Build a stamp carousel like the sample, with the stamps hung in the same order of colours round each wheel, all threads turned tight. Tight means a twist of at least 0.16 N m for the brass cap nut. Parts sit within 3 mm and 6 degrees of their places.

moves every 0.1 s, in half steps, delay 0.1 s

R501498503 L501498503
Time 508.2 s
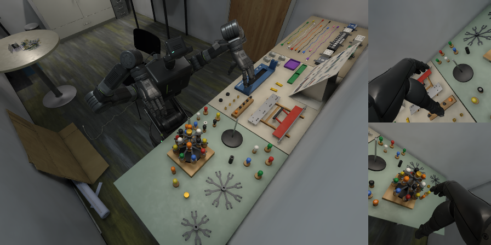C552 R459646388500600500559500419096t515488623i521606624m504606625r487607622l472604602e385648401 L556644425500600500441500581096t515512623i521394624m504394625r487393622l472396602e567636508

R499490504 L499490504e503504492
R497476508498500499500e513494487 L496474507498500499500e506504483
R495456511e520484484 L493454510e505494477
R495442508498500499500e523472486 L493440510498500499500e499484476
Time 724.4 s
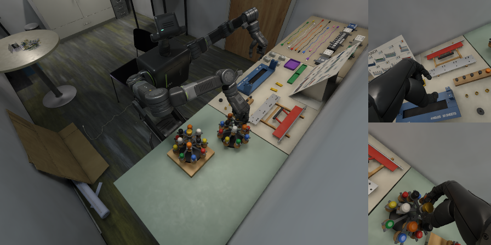C552 R556674390499600500585501447022t516529624i524565626m506567626r490540565l479539559e462630371 L596657488488598484419500559021t515478624i515428626m506457574r490460566l479461559e563654573

R496496498501392498500t500504499i500498499m500497499r500499500
R498496499501456498500t500508498i499495498m500495498r500500498l500501498
R498498499501532498500t500511497m500494498l501501497
R497498501500592500500t499509498m500496499r500500497
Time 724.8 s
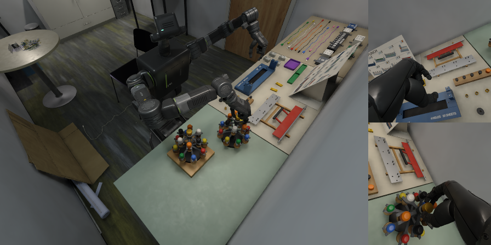C552 R556673390499600500597501478020t516529624i524564625m506566625r490540564l478540557e458634367 L596657488488598484419500559021t515478624i515428626m506457574r490460566l479461559e563654573

R498498499500616500500r500500497l501501498
R498498499500626500500m500495499l500500498
R498498499498628499500t501509497r500500497l500500498
R498498499498628499500t502510497i499495499m500494498r500500497l500500498
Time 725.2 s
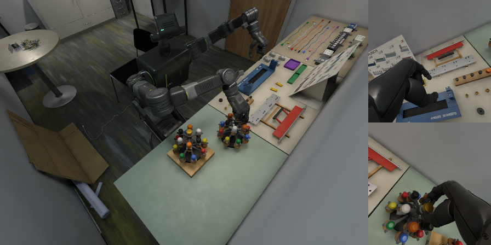C552 R556673390500600501553501415020t515530624i524564625m507566625r490540561l479540555e470626378 L596657488488598484419500558021t515478624i515428626m506457574r490460566l479461559e563654573

R496498500498628499500l500501498
R496496500500624500500r500501497l500501498
R497498501500622500500
R496498503499580502500t500506499i500497499m500497499r500500499
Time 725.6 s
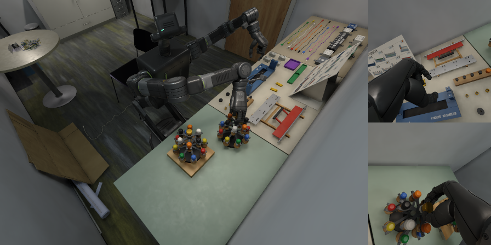C552 R556673389500600500464500407020t516530624i524564625m507566625r490541557l478541552e486627394 L596657488488598484419500559021t515478624i515428626m506457574r490460566l479461559e564654573

R495498502500494500500t500501500i500499500m500499500r500499501l500500501
R495496502500416500500t500499500i500501500m500501500e444468447
R493496501501378498500t500498500i499501500m500501500
R495498502500372500500t499497500i500502500m500502500
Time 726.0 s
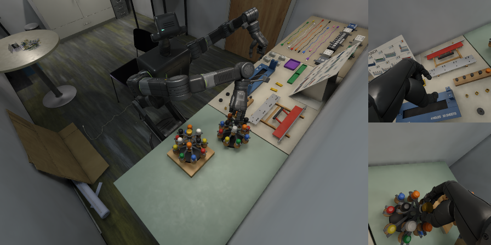C552 R556673390500600500502500400023t516528624i524566626m507567625r490540558l478541553e480624389 L596657488488598484419500559021t515478624i515428626m506457574r490460566l479461559e564654572

R497498501500372500500t499497500i500502500m500503500
R497498501500372500500t499500500i500499500m499498500r500500508l501498506
R496498498503372499500t500505499i500496499m499496499r500500507
R496498498503376499500t500510498i499494498m499494498r500501503l501499503
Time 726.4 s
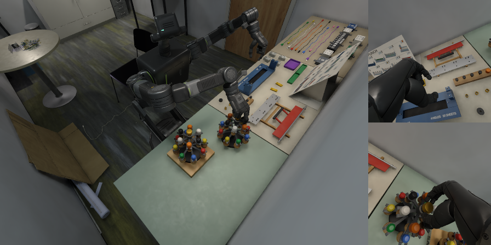C552 R556674390499600500576501435024t515527624i524566626m506567625r490539564l479539558e464627373 L596657488488598484419500559021t515478624i515428626m506457574r490460566l479461559e564654573

R496498498501382498500t500503501i500497500m501500500r500501502l500500502
R498496499502406496500t499501500m500499500
R498496499502478496500t500505498i500496499m500497499r499500500l500500499
R498498499501552498500t500510497i499495498m500494498r500500497
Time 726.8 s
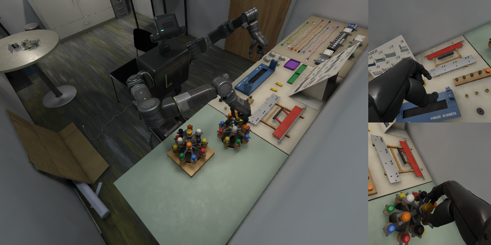C552 R556673390499600500599501485022t516528624i524564626m506566625r490540565l479539559e458635367 L596657488488598484419500559021t515478624i515428626m506457574r490460566l479461559e564654573

R499498502500602500500t500507498i499498499m500497499
R497496501500620500500i499497499m500496499r500500497l501501497
R498496499498626499500t501507498r500500497
R498496499498628499500t502508498i499496499m500495498
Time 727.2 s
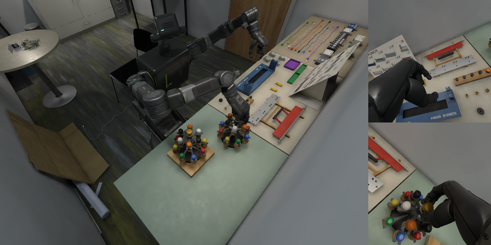C552 R556674390500600501556500417021t515529624i524564625m506566625r490540561l479540555e467626376 L596657488488598484419500558021t515478624i515428626m506457574r490460566l479461559e564654573

R498496499498628499500t502509498i499495499m500494498r500500497l500500498
R497498501500626500500t502510498l500500498
R497498501499624502500r500501497l500500498
R497498501499620502500t501509498m500495499r500500498
